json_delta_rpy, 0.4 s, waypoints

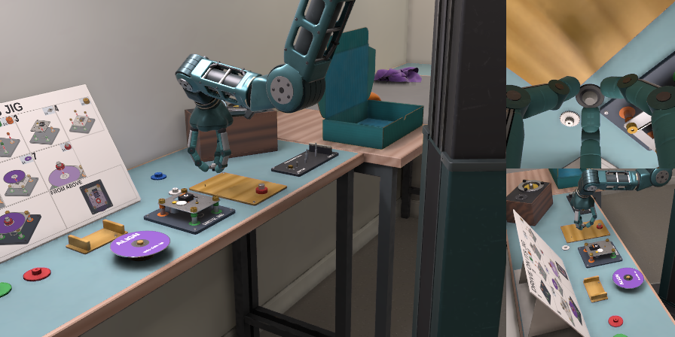R 380 -292 77, 0 -1 -100, 30 96 0, 23, tips 0 -20 152, 17 10 152, -17 10 153. Base. Camera 177 1090 543, 8 -94 -32, -100 -7 -3

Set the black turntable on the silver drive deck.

{"arm": {"position": {"x": 13.1, "y": 89.6, "z": 7.4}, "rotation": {"roll": 0.5, "pitch": 0.3, "yaw": -0.8}, "grip": 0.05, "thumb": {"thumb_x": 0.0, "thumb_y": 4.7, "thumb_z": -2.0}, "index": {"index_x": -5.1, "index_y": -3.0, "index_z": -2.4}, "middle": {"middle_x": 6.5, "middle_y": -3.7, "middle_z": -2.9}}}
